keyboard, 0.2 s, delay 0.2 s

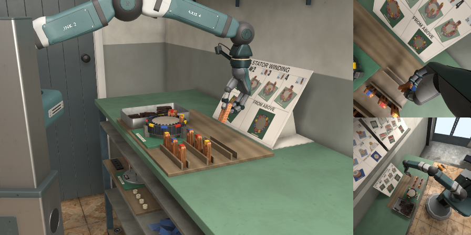R 162 300 1089, -55 80 -25, 73 60 33, 8, tips 16 35 123, 23 59 124, 6 57 125. Base. Camera 462, 0 29 96, 100 1 0

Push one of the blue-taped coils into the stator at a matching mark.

> a32 w45 q1 x8 middle 0 -1 1
